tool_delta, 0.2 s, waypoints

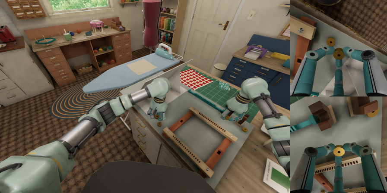R 488 563 394, 0 100 0, -20 0 -98, 22, tips 0 -18 147, 17 10 146, -17 9 147. L 73 566 400, 0 100 1, -99 0 -10, 23, tips 0 20 146, 17 -10 146, -17 -9 146. Base. Head 7 44. Camera 1541, 0 70 71, 100 0 0

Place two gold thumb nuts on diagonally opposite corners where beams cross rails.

R505556483499500490485t500509496i489494495m511494494 L532483487500500478485t500492497i489506495m512506495 B500500500
